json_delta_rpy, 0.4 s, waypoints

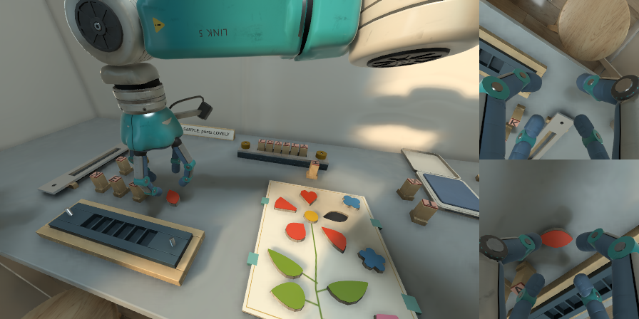R 427 69 62, 1 0 -100, -93 37 -1, 46, tips 0 -30 124, 30 0 123, 0 30 124, -30 0 123. L 368 291 135, 0 -1 -100, -80 60 -1, 47, tips 0 30 123, 30 0 123, 0 -30 123, -30 0 123. Base. Head -10 33. Camera 164 -16 260, 82 -15 -55, -18 -98 0

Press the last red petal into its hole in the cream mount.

{"right": {"position": {"x": 2.8, "y": 1.1, "z": -29.0}, "grip": 0.22, "thumb": {"thumb_x": 0.0, "thumb_y": 10.4, "thumb_z": 0.0}, "index": {"index_x": -9.6, "index_y": 0.0, "index_z": 0.0}, "middle": {"middle_x": 0.0, "middle_y": -9.9, "middle_z": 0.1}, "ring": {"ring_x": 9.0, "ring_y": 0.0, "ring_z": 0.0}}, "left": {"position": {"x": -0.1, "y": -0.3, "z": -0.2}, "thumb": {"thumb_x": 0.0, "thumb_y": -0.1, "thumb_z": 0.0}, "index": {"index_x": 0.4, "index_y": 0.0, "index_z": -0.1}, "middle": {"middle_x": 0.0, "middle_y": -0.1, "middle_z": -0.1}, "ring": {"ring_x": -0.4, "ring_y": 0.0, "ring_z": -0.1}}}
